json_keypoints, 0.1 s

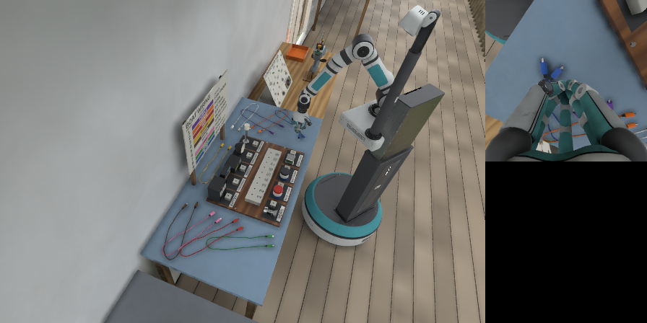R 334 359 867, -5 5 -100, 85 53 -2, 4, tips 0 -10 148, 10 -3 150, 3 7 150, -9 9 149, -9 -2 150. Base. Camera -714 1430 2196, 55 -35 -76, -49 -87 4
{"arm": {"points": [340.8, 353.8, 986.7, 324.0, 352.8, 867.3, 344.6, 365.6, 866.7], "thumb": [0.0, -10.4, 147.5], "index": [9.7, -3.0, 150.2], "middle": [2.7, 6.6, 150.5], "ring": [-8.8, 9.3, 149.2], "little": [-8.8, -2.4, 150.2]}, "base": [0.0, 0.0, 0.000]}

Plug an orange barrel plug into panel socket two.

{"arm": {"points": [351.2, 359.2, 988.1, 335.2, 362.8, 868.8, 352.6, 372.6, 868.5], "thumb": [0.0, -11.0, 145.0], "index": [9.2, -1.5, 148.2], "middle": [0.1, 3.5, 148.4], "ring": [-5.8, 5.7, 145.2], "little": [-9.3, -0.4, 147.7]}}
